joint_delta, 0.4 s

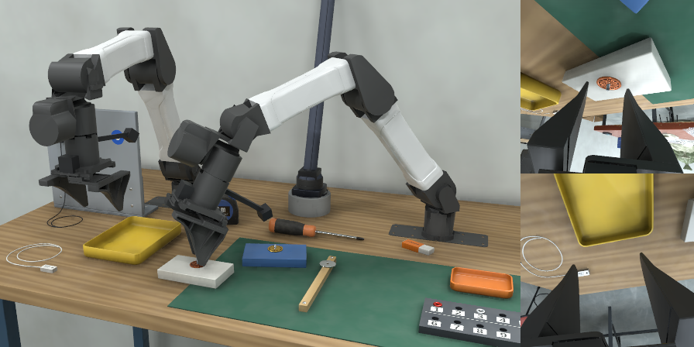R joints 1 24 76 80 90 1, 396 -295 916, 0 0 -100, 0 100 0, 75. L joints 49 39 73 39 88 0, 394 -92 839, 29 -39 -88, 77 64 -3, 44. Camera 1274 357 1277, -90 -34 -28, -35 94 -1

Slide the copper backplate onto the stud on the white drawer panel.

L500409513558500500499
